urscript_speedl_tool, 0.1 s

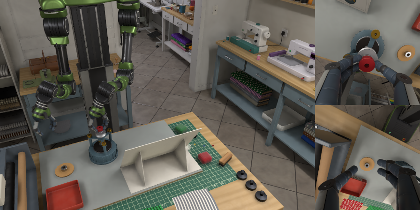R -596 886 1096, 0 100 1, 60 -1 80, 45, tips 0 -32 145, 12 30 146, -12 30 146. L -326 916 1154, 0 100 1, -78 1 -62, 27, tips 0 23 145, 12 -21 146, -12 -22 146. Base. Camera 1971, 0 55 83, 100 0 0

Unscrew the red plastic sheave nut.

speedl(in_tool([0.000, 0.000, 0.000, 0.00, 0.00, 0.00]), a=5) # right
rq_move(164) # right
set_thumb([0.000, 0.000, 0.000]) # right
set_index([0.000, 0.000, 0.000]) # right
set_middle([0.000, 0.000, 0.000]) # right
speedl(in_tool([0.002, -0.001, -0.011, 0.00, -0.04, -0.88]), a=5) # left
rq_move(231) # left
set_thumb([0.000, 0.057, 0.020]) # left
set_index([0.000, -0.050, 0.010]) # left
set_middle([0.000, -0.049, 0.020]) # left
set_base([0.000, 0.000, 0.00])
